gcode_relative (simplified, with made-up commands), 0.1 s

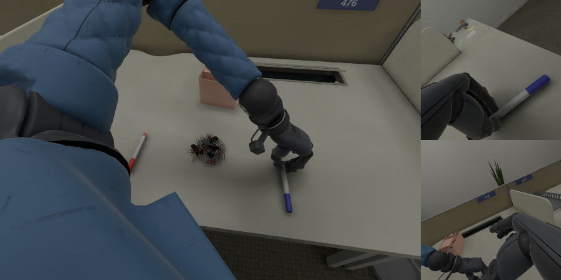R 450 -46 315, -17 83 -53, 98 21 1, 96, tips 17 -13 122, 29 106 123, 6 107 125, -18 107 121. L 491 164 18, 0 1 -100, -71 70 1, 6, tips 17 -34 123, 24 -57 125, 6 -56 124, -13 -40 60. Camera 174 61 451, 39 51 -77, 79 -61 0

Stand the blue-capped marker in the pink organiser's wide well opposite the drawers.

T2 G91 G1 X5.7 Y3.3 Z13.1 A-0.2 B-1.0 C-0.4 S0.0
